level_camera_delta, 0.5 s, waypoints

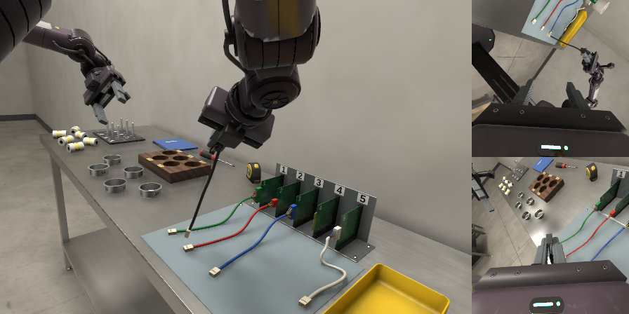R -27 134 525, -35 62 70, 91 40 11, 9. L -301 110 706, 49 43 -75, 66 -75 0, 63. Camera 378, 2 29 96, 100 -6 0

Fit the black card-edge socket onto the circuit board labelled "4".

R560494464486537487491 L500500500500500501500
